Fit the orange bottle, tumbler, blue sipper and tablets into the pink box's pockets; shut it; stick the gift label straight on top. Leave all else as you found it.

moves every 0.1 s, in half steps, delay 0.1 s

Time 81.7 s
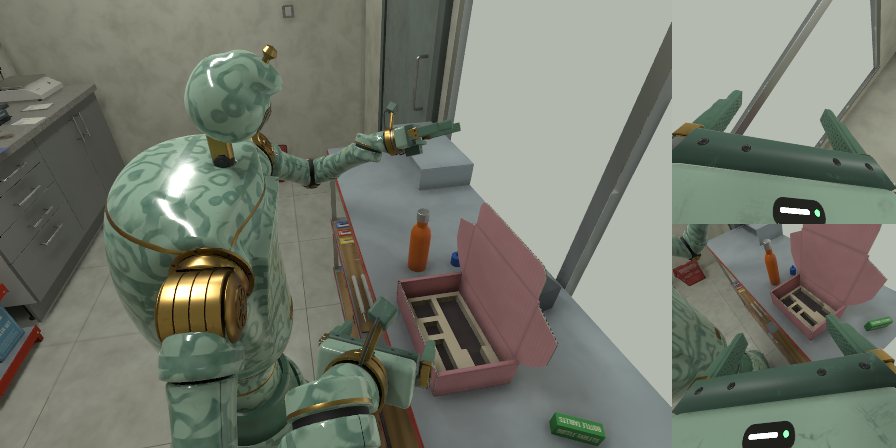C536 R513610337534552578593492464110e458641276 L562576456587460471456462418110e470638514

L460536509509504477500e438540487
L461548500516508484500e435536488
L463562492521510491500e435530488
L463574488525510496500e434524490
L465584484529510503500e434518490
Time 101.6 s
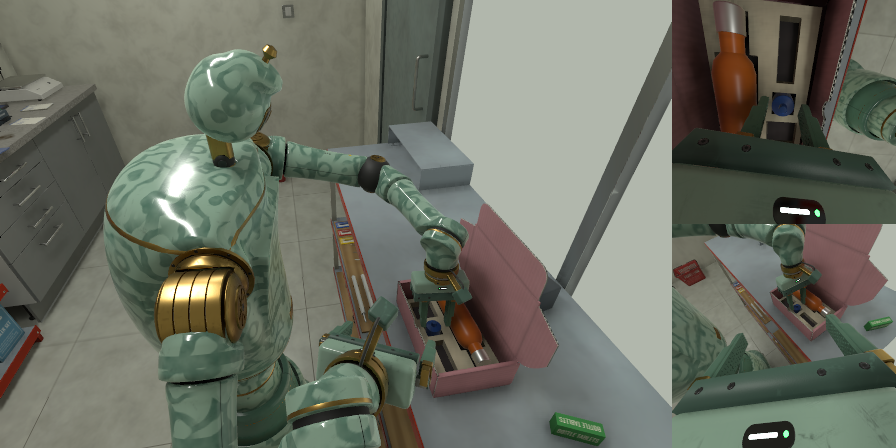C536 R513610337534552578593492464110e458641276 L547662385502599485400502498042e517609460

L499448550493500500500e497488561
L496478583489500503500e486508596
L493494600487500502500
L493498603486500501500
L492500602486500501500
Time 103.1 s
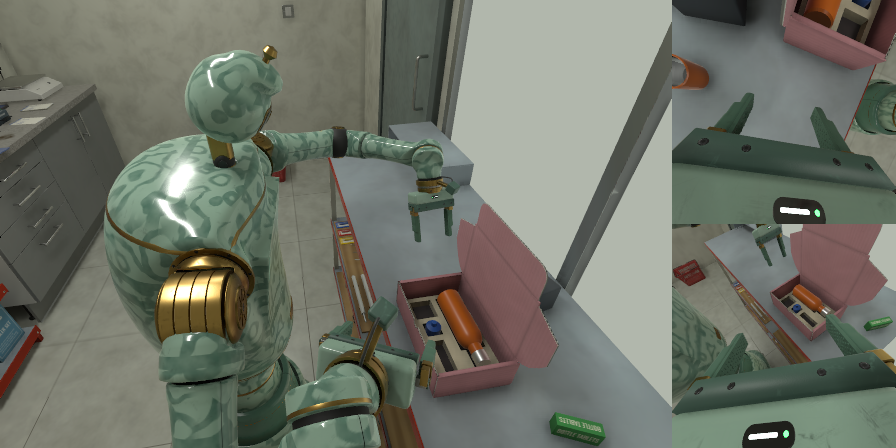C536 R513610337534552578593492464110e459641275 L561653449512591461405500470080e494610512

L573502538501464498500
L578502536501464498500
L586502531501464498500
L595504520501468498500
L596506510501474498500
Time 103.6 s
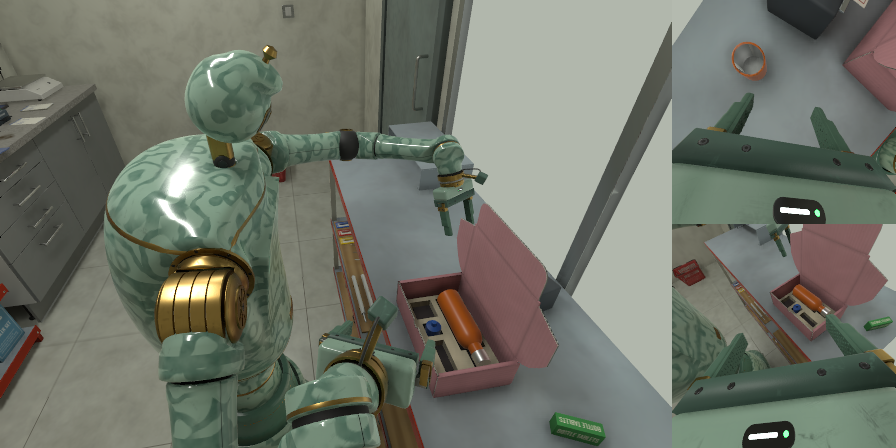C536 R513610337534552578593492464110e459641275 L582653459524591467420500440080e500609505

L579504504501480498500
L556502500501486498500
L528500500
hold
hold
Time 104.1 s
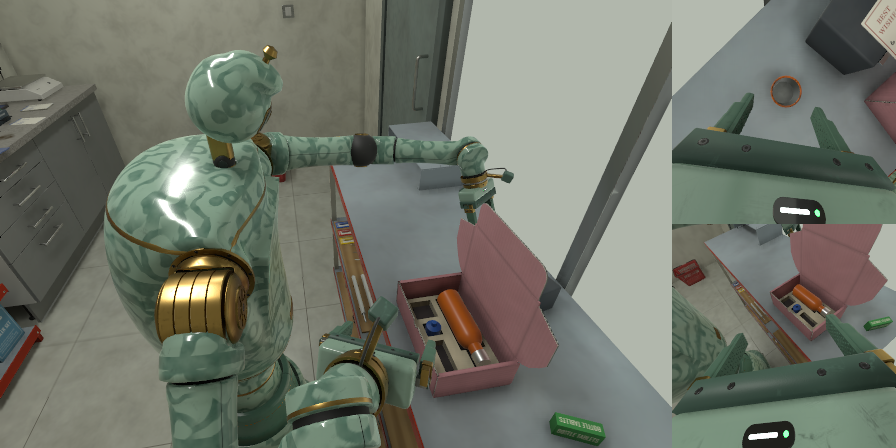C536 R513610337534552578593492464110e459641275 L598654460528591470428499430080e511607490

hold
hold
L507520488
L515540479
L516548477499500497500
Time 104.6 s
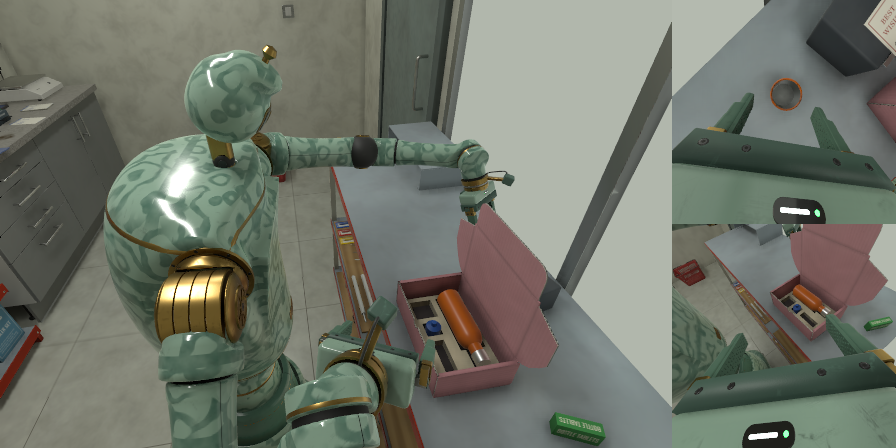C536 R513609337534552578593492464110e459641275 L599657458529591470428500430080e511607488

L513544482
L510538487
L508532491
L505518496
L501504498
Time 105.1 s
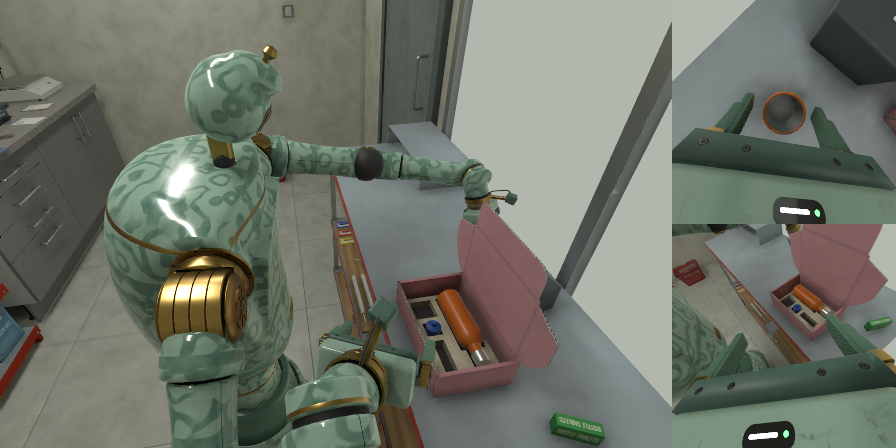C536 R513610337534552578593492464110e459641275 L602668454530591470428500430080e514612479

hold
L499498502500500500460
L500500500500500500460
L500498500500500500460
L498498499500500500460
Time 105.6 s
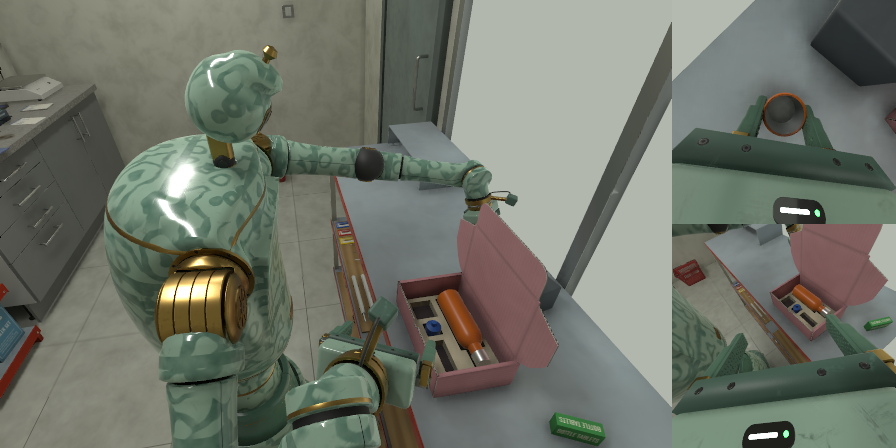C536 R513610337534552578593492464110e459641275 L603668454530591470428500430048e514612478

L498494499500500500490
L500472500500500500490
L502444501500498500490
L500418500
L496404500
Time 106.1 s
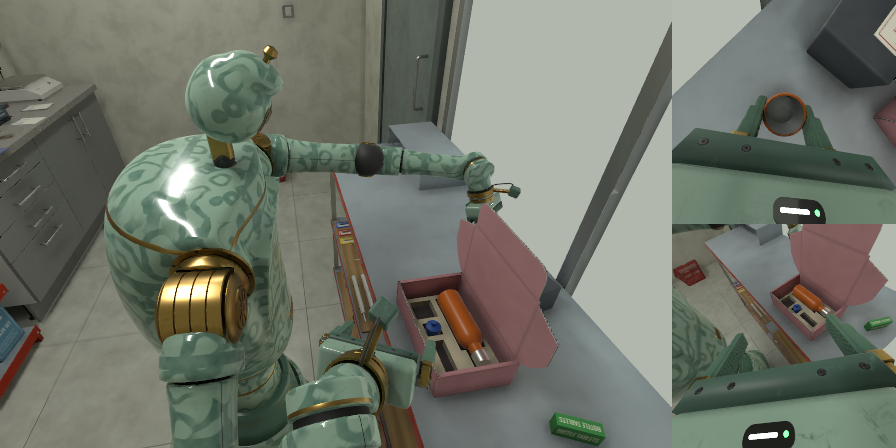C536 R513610337534552578593492464110e459641275 L603660454530591470429501430048e514609480

L474414501500504500500e488474544
L447440499499506502500
L420476498499508502500
L402504494499512502500
L395512485499514502500
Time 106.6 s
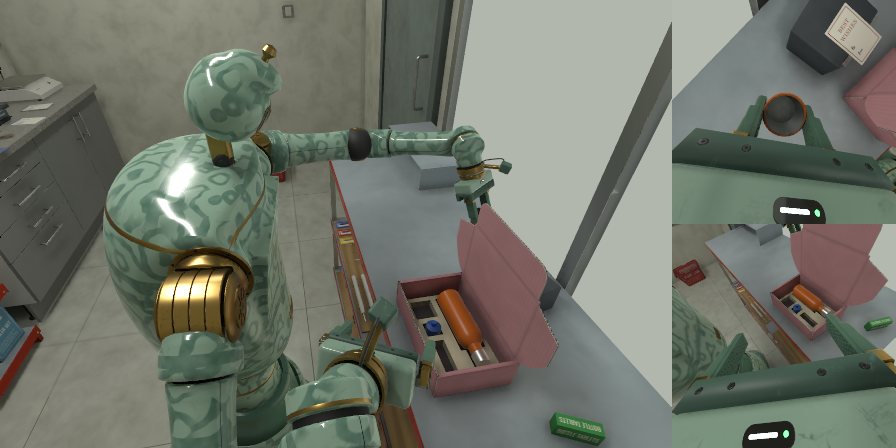C536 R513610337534552578593492464110e458641276 L589645454529591469426501433048e508604495

L394508475499516502500
L395504469499518502500
L397500466499518502500
L398500464499518502500
L399500459499520502500
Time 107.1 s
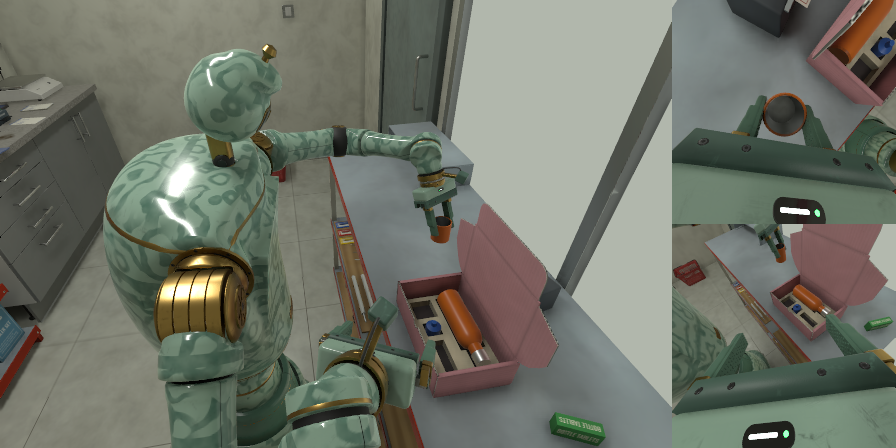C536 R513610337534552578593492464110e458641276 L561646446525591466417502445048e495609511

L407496448498522503500
L421494433498522503500
L448494414499520502500
L472492401500520500500
L486490392499518502500
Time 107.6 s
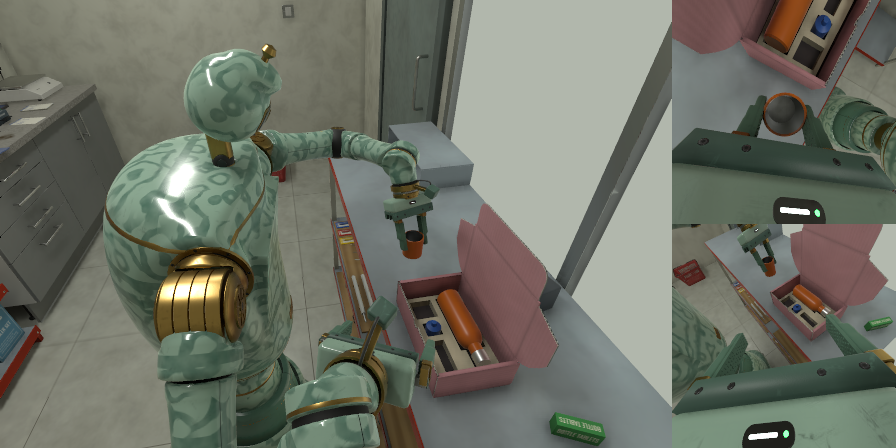C536 R513610337534552578593492464110e458641276 L541645428517591461408501461048e494610512

L492490394498518499500
L496494396498518499500
L501500403498516499500e545510419
L518528437500510500500
L534556473498506499500
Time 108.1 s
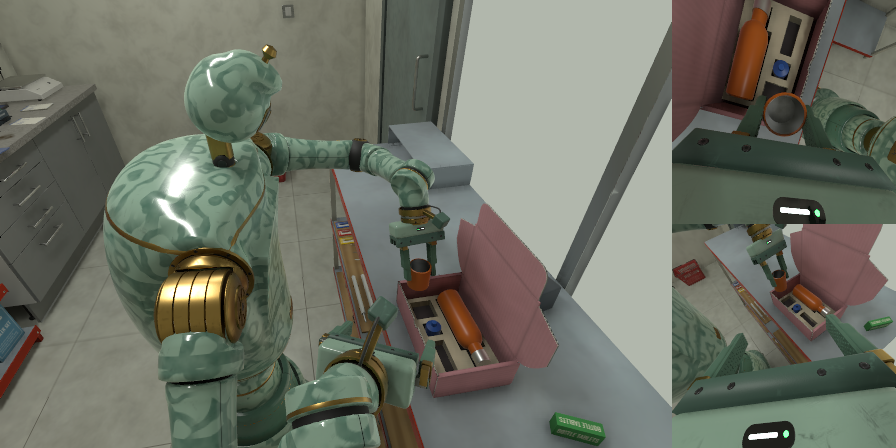C536 R513610337534552578593492464110e458641276 L541645401510591459403500477048e509611491

L525560496
L510550503
L503526502
hold
hold
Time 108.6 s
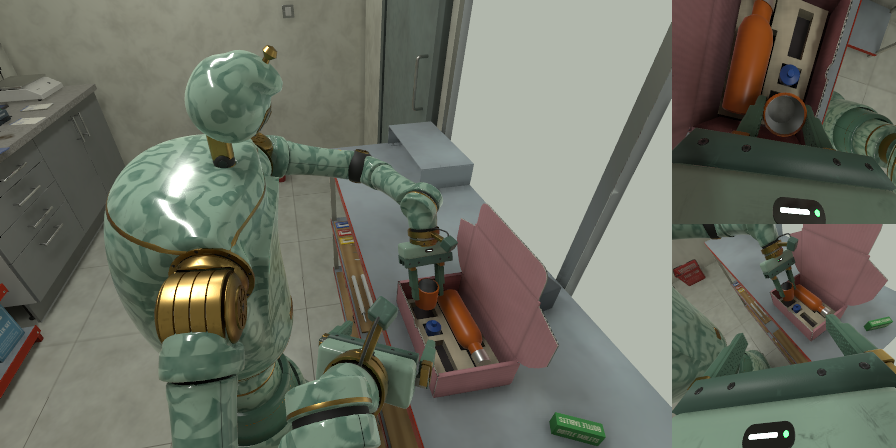C536 R513610337534552578593492464110e459641275 L546657399509590458402500479048e509617487

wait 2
L498514499
L497526498
L497524498
L497518501
L499518502
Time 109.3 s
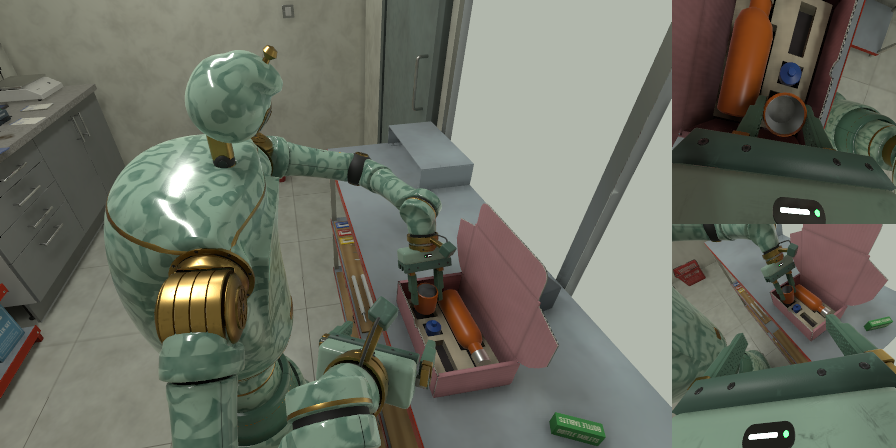C536 R513610337534552578593492464110e459641275 L545661399509590458402500479048e508620486

L500520500
L500520500
L500520500
L497512501
hold
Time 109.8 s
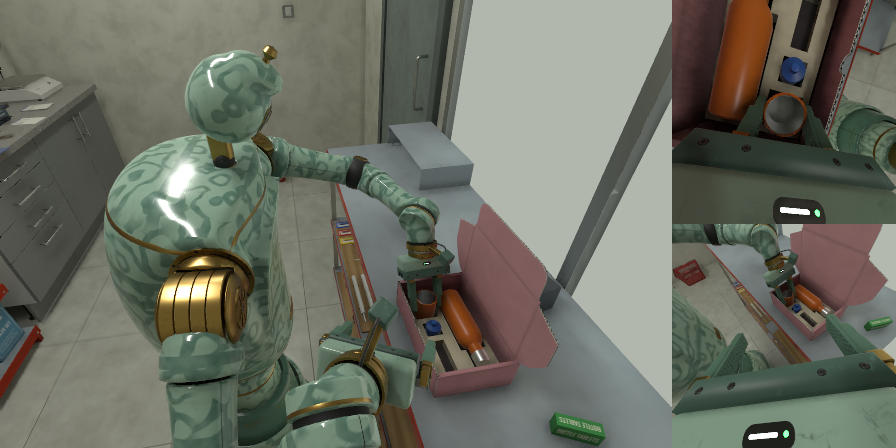C536 R513610337534552578593492464110e459641275 L546667399509590458402500479048e507623486

hold
hold
L500500500500500500510
hold
hold
hold
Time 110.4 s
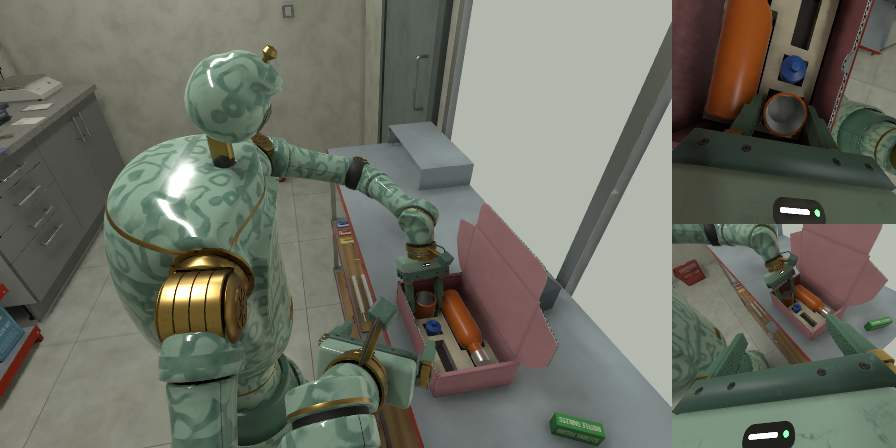C536 R513610337534552578593492464110e459641275 L545667399510590458402500478058e507623486

R510494499499502502500 L500486500498500499500
R530482497496508502500 L501466498
R552472493495512504500 L502446501
R571462490494516506500 L500428504498500499500
R581456487492518507500e553416468 L492424525496500500482
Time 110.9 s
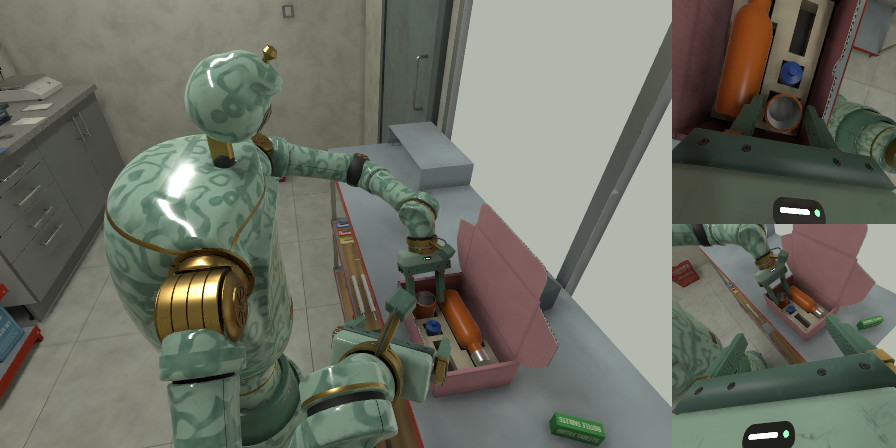C536 R520606336537555575591493460110e464634272 L546660399510590458402501478058e508620487

R585454489492520507500e555408474 L483434557492498498500
R584454491492520507500e551410481 L474448580489498498500
R583454488493522505500e553422496 L470454587489498498500
R572458488494518503500e552446507 L470456587489498498500e437494581
R552470491496514502500 L469458589489498498500
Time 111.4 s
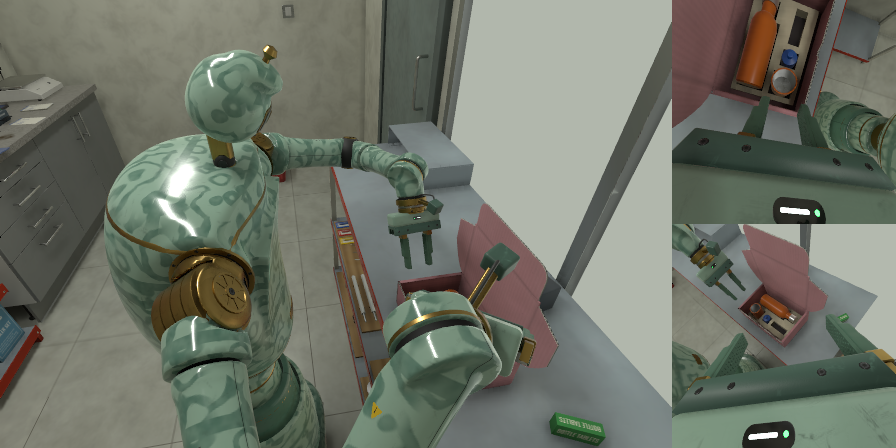C536 R543595333545564563584496445110e478611266 L541643414513586451403501477040e500613503

R531482495497508501500 L471460590491498499500
L472458588491498499500
R502498501500502500500 L473464574493500500500
L478474557496500500500
R500498500 L489484535497500501500
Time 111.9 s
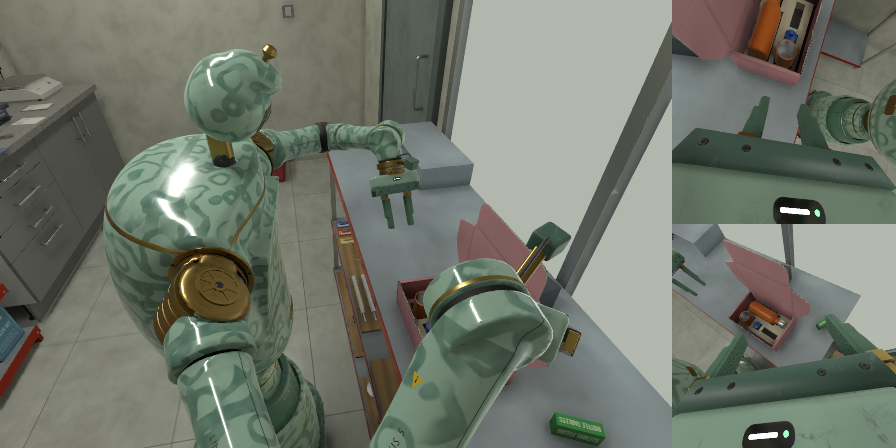C536 R551590332548566558580495440110e485606268 L533632437515582444403501475040e481609522

L496494514
hold
hold
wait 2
L499500502
hold
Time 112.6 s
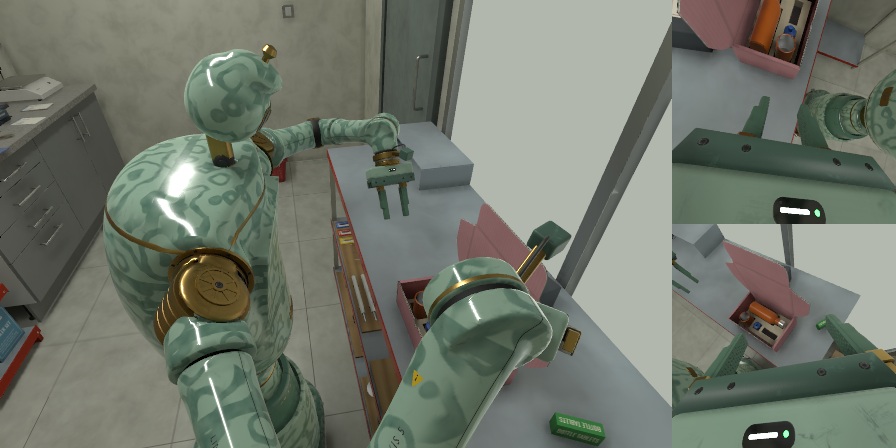C536 R551590332548566558580496440110e485606268 L531631442515581443403500475040e477607525

hold
hold
B499498501
B496491504
B491482507
B486474511
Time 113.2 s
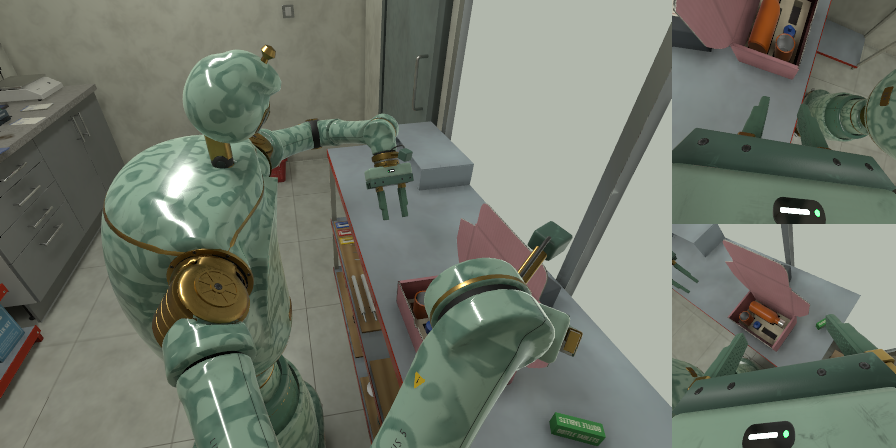C536 R550590331547566558580495440110e485606267 L530631441515581443403500474040e475607524

B483468514
B482464515
B481462516
B481463516
B483466514
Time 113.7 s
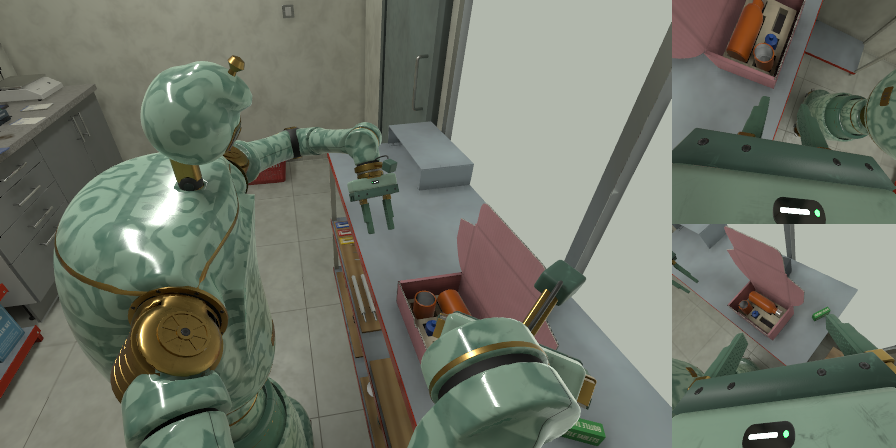C536 R546590318544566561583496445110e484606252 L519631426519581444405500469040e461607508

B486472511
B490480509
B494489505
hold
hold
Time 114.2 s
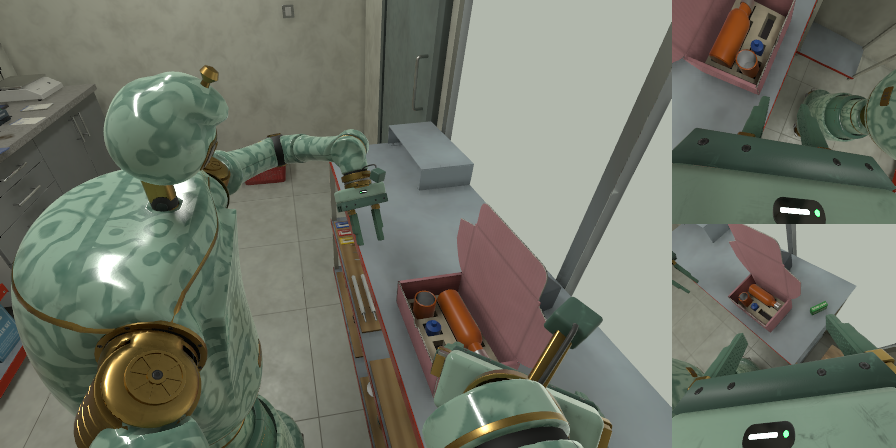C536 R543590310542566563585496448110e484606240 L513630417520581445406500466040e451607495

hold
hold
hold
hold
hold
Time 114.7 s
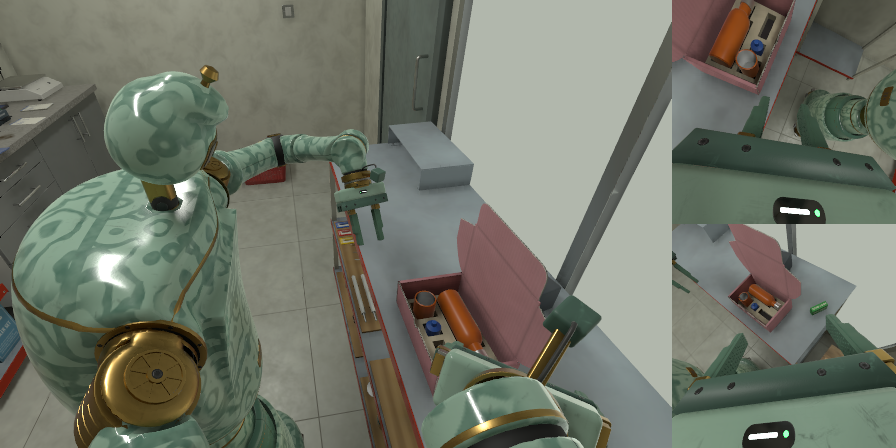C536 R543590310542566562585496448110e484606240 L513631418520581445406500466040e451607495

R500504500e494496494 L500504500
R502520501e486496485 L500520500e504522500
R502538501e483506481 L500538500e506542501
R503548499e483518481 L502548501499500502500e507550504
R500548500e486522485 L500548500e507548504
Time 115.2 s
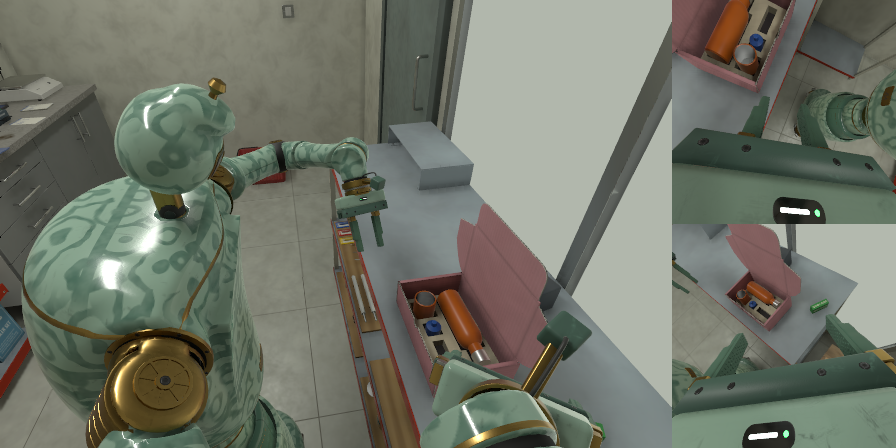C536 R544597311542566562585496448110e481606238 L513637418520581445406500466040e452612495

R497542501e491524488 L498540499e507546504
R496528500e498524492 L498528499501500498500e509542505
R494510499e499514495 L497512501e505526503
Re500500500
hold
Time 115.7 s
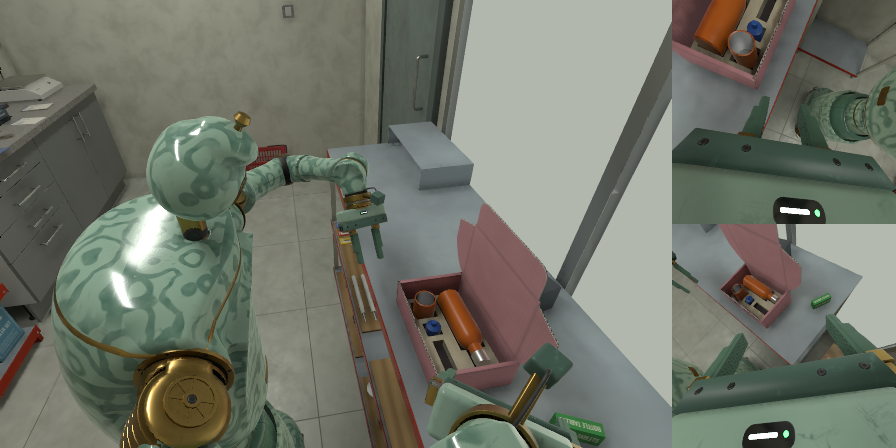C536 R543605310542566562585495448110e479612235 L514645418520581445406500466040e454624497

L497500498
hold
R502502501500500500496
R515514506498498503500
R534532513494496506500
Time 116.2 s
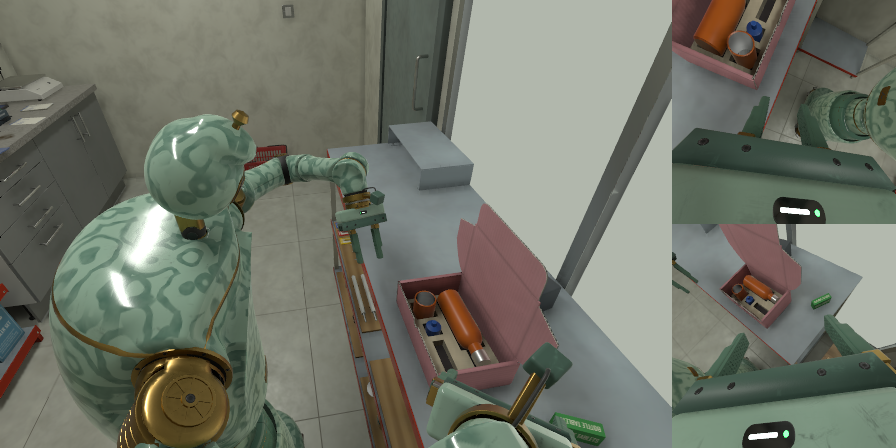C536 R544605311542566562585496448106e479611235 L513645418520581445406500466040e453623497

R555550521492494509500
R568562526489494510500
R577562526489494510500
R582558527489492507500
R587556525490492506500
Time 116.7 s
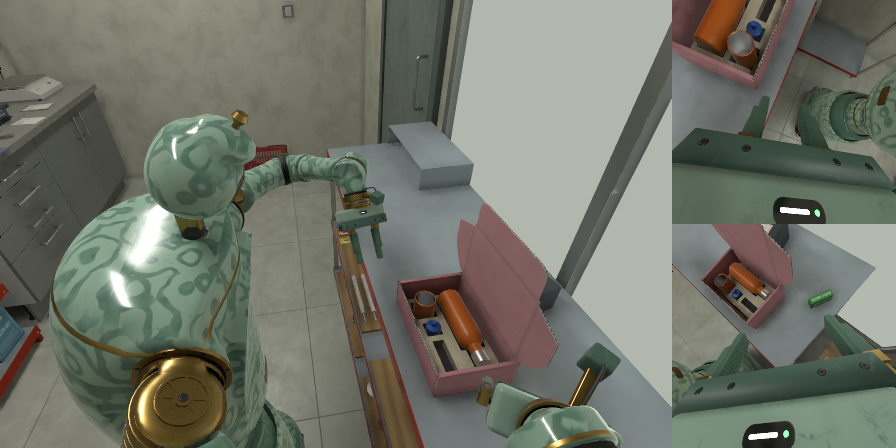C536 R561620317531575559589500454106e494617245 L513645418520581445406500466040e453623497

R588554524491492504500
R587556525489492503500
R584558526489492503500
R573566529489492503500
R560578533487492502500
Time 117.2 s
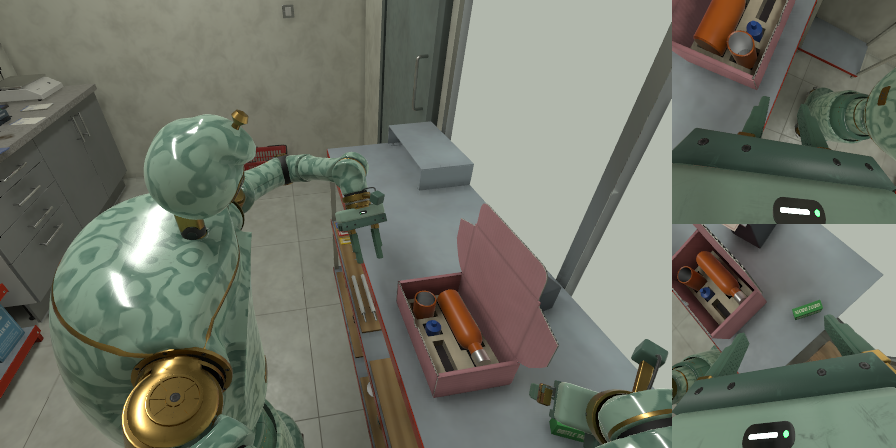C536 R584636325521582553593500462106e511618262 L513645418520581445406500466040e453623497

R546586536486492504500
R537590536486492504500
R527576529489492503500
R517554522492494502500
R510528511
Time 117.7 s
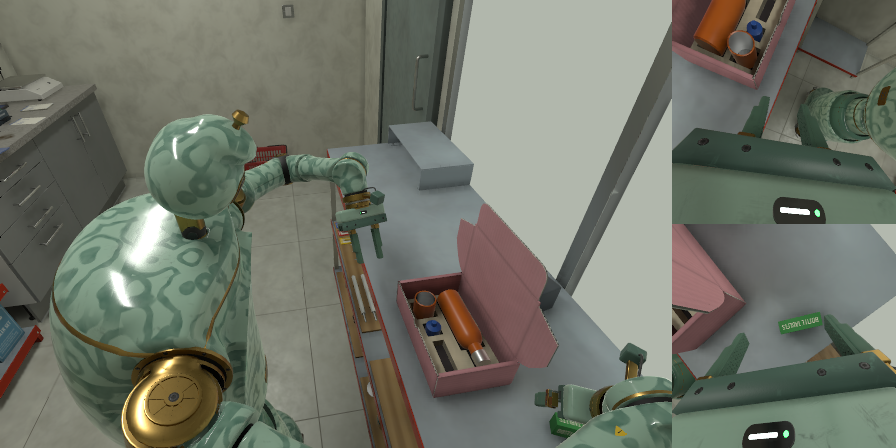C536 R595658334513588545596501471106e520620281 L513645418520581445406500466040e453623497

R502508504498500499500
hold
hold
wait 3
R499498497
hold
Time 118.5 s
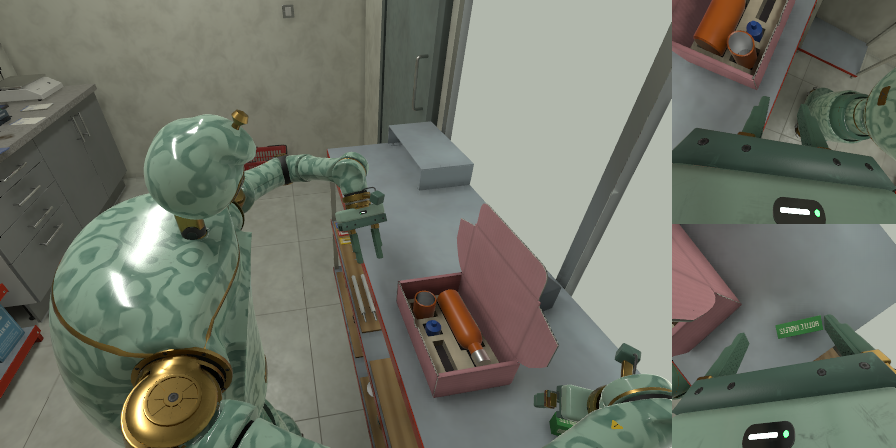C536 R595660335513589544596500471106e521620285 L513645418520581445406500466040e453623497

R498498499
hold
hold
R507516500
R516534500500498500500
R521540500
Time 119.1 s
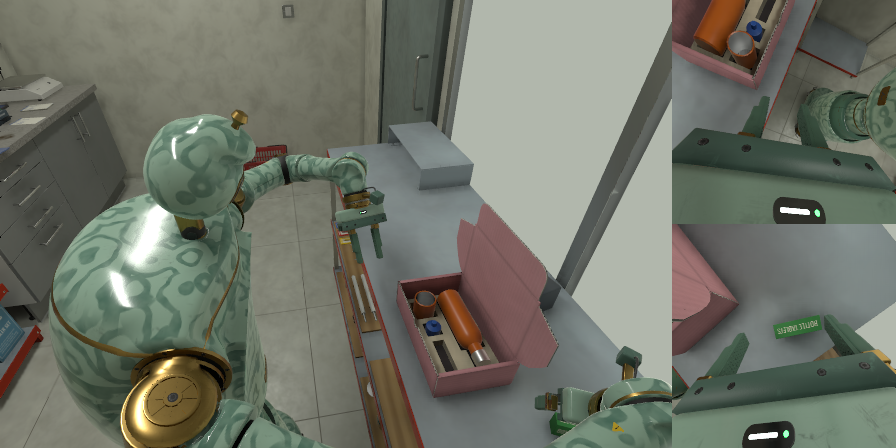C536 R597663334513589544596500472106e521620285 L513645418520581445406500466040e453623497

R517536498
R514530496
R511526497
R505514499
hold
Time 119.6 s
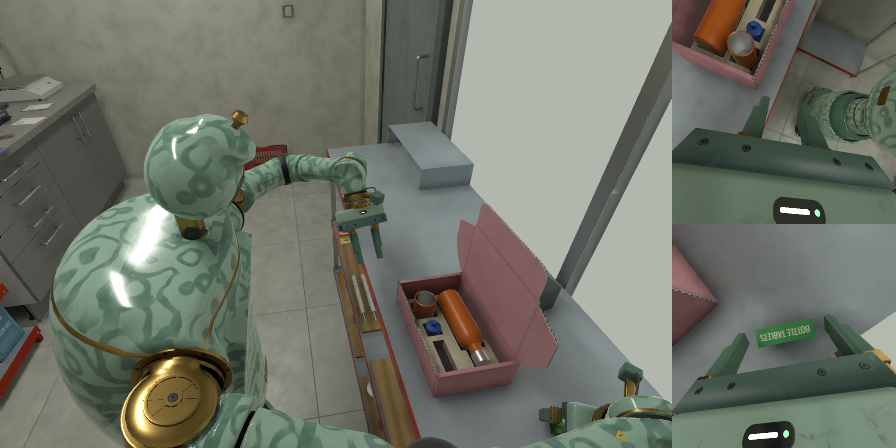C536 R601672334512589544596500472106e523621295 L513645418520581445406500466040e453623497

hold
R500500500500500500460
R500500500500500500460
R500498500500500500460
R498498499500500500460
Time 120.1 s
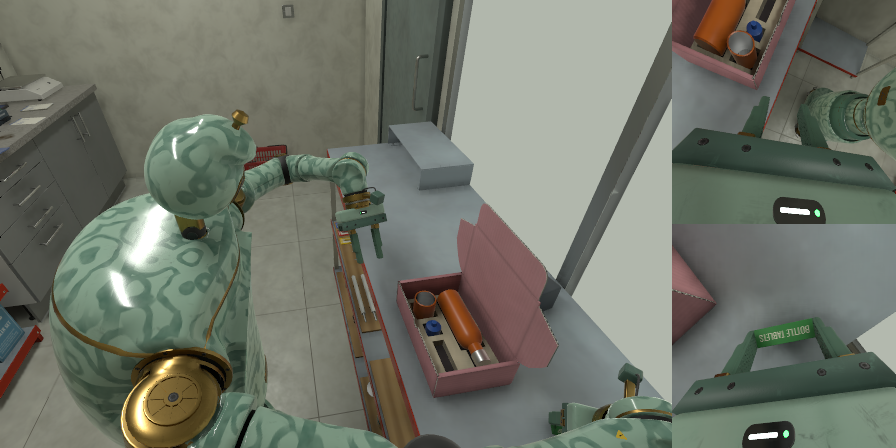C536 R601672334513589544596500472074e523621295 L513645418520581445406500466040e453623497

R497494501500500500490
R500472500500500500490
R499446497500500500490
R493422492500508500500
R486410480500516500500e491486439
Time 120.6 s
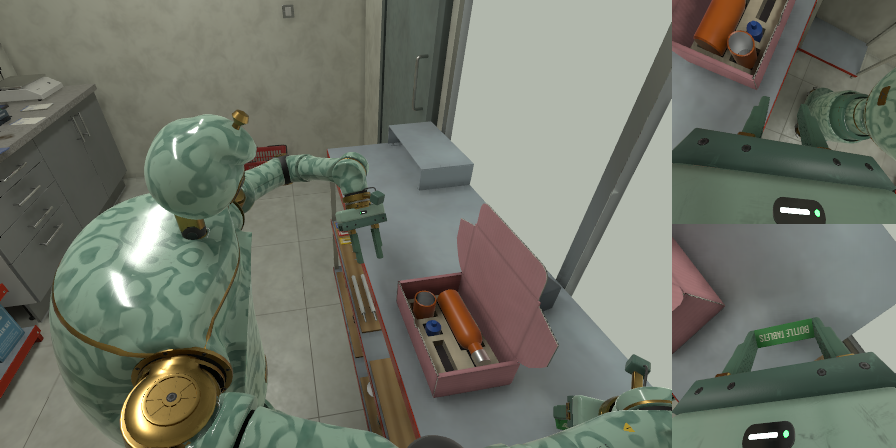C536 R601664334513589544596500471074e523618294 L513645418520581445406500466040e453623497

R480414467500524500500
R476424463502532501500
R469430466502534501500
R459440476500534500500
R442460503499532502500
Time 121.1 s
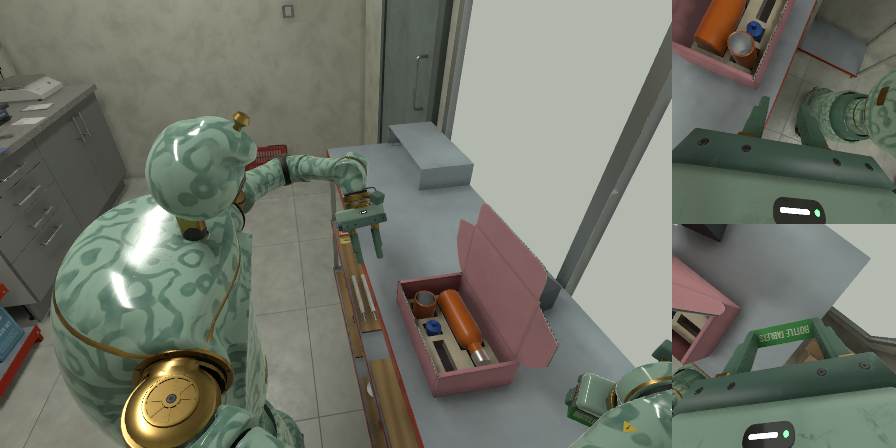C536 R595643325525589539584499447074e519615276 L513645418520581445406500466040e454624497

R428480532501530503500
R421496551501530503500
R423506561501530503500
R427512569499530502500e504522514
R432514574499532502500e513516529
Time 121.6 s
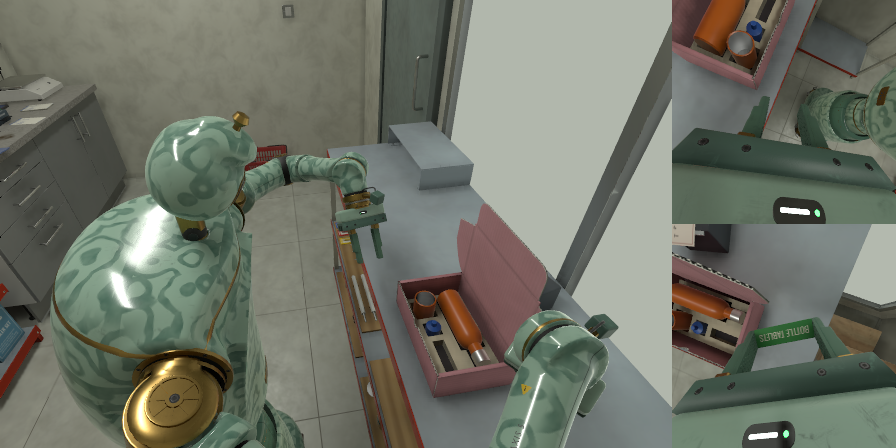C536 R575640336535589530565500424074e514618267 L513645418520581445406500466040e454624497

R437514577499534502500e519494534
R440512576500534500500e523470539
R439512573502536501500e525456545
R437512572502536501500e527450557
R439514573499534502500e527448569
